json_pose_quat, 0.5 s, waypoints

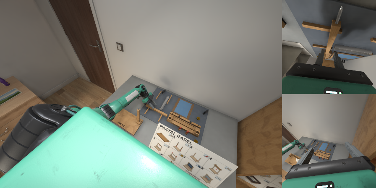R 439 -360 608, 82 38 -43, 43 -90 2, 110. L 619 215 77, 0 -71 -70, 100 0 1, 32. Base. Head 32 50. Camera 120 40 865, 54 34 -77, 53 -85 0
{"right": {"position": [0.439, -0.360, 0.608], "rotation": [0.109, -0.824, -0.191, -0.522], "gripper": 0.110}, "left": {"position": [0.619, 0.215, 0.077], "rotation": [0.274, 0.654, 0.651, -0.271], "gripper": 0.032}, "base": [0.000, 0.000, 0.000], "head": [0.561, 0.872]}

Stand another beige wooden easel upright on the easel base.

{"left": {"position": [0.618, 0.181, 0.031], "rotation": [0.269, 0.654, 0.653, -0.271]}}
